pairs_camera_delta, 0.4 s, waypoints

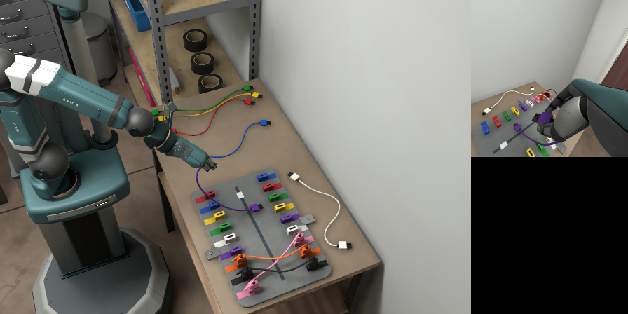R -78 17 1486, 35 30 89, 74 49 -46, 10, tips 14 29 124, 15 64 125, 7 46 63. Base. Camera 1434, 0 -65 -76

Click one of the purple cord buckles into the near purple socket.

position x=-18 y=+38 z=+32 rotation rx=-11.3 ry=-13.6 rz=-4.1 grip=-10 thumb thumb_x=+3 thumb_y=+12 thumb_z=-4 index index_x=+2 index_y=-12 index_z=-4 middle middle_x=+0 middle_y=+0 middle_z=-1 | base forward=+0 left=+0 turn_left=+0.0
